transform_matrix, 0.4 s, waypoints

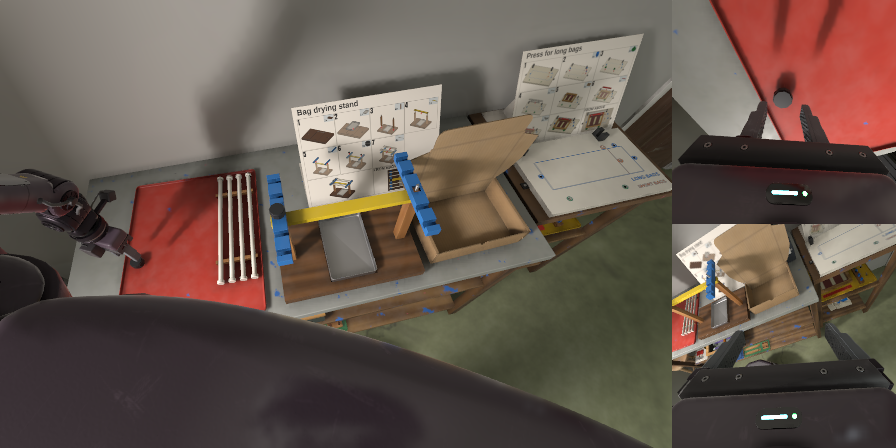R 320 -524 405, 65 42 -64, 33 -91 -26, 110. L 268 643 72, 0 0 -100, 5 -100 0, 45. Base. Head 17 60. Camera 116 20 805, 47 15 -87, 30 -96 0
right matrix: 0.689 0.331 0.645 0.320 0.044 -0.907 0.418 -0.524 0.723 -0.259 -0.640 0.405; gripper: 0.110
left matrix: 0.999 0.046 0.002 0.268 0.046 -0.999 -0.004 0.643 0.001 0.005 -1.000 0.072; gripper: 0.045
base: 0.000 0.000 0.000
head: 0.301 1.050

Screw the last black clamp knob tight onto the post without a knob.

right matrix: 0.688 0.331 0.646 0.320 0.044 -0.907 0.418 -0.524 0.724 -0.259 -0.639 0.404
left matrix: 0.998 0.063 0.001 0.267 0.063 -0.998 -0.005 0.642 0.000 0.005 -1.000 0.019
head: 0.300 1.050
